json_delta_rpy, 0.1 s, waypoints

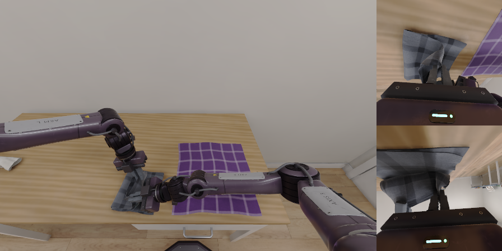R 326 220 882, 0 89 -45, -100 0 0, 4. L 407 207 897, -24 -20 -95, 5 -98 19, 10. Base. Head 0 45. Camera 137 1 1479, 70 0 -71, 0 -100 0

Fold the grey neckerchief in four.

{"right": {"position": {"x": -5.5, "y": 0.2, "z": 0.0}, "rotation": {"roll": 0.0, "pitch": 0.4, "yaw": 0.2}, "grip": 0.15}, "left": {"position": {"x": 1.9, "y": -1.9, "z": 0.4}, "rotation": {"roll": 0.4, "pitch": -0.4, "yaw": 0.0}, "grip": 0.07}, "base": {"forward": 0.0, "left": -0.1, "turn_left": 0.0}, "head": {"pan": 0.1, "tilt": 0.0}}
